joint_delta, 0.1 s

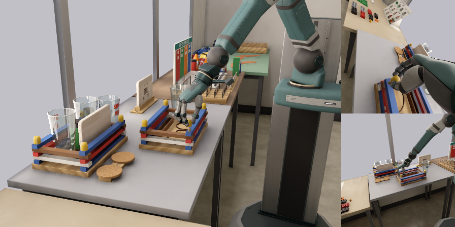R joints 36 27 112 3 0, 521 -322 922, 1 0 -100, 80 -59 1, 14, tips 15 33 123, 24 61 125, 7 62 124. Torso joints 608. Base. Camera 1518 76 1312, -86 -40 -32, -43 90 1

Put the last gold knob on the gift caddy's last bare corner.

R500500503496503486t501509497i499496498m500495498
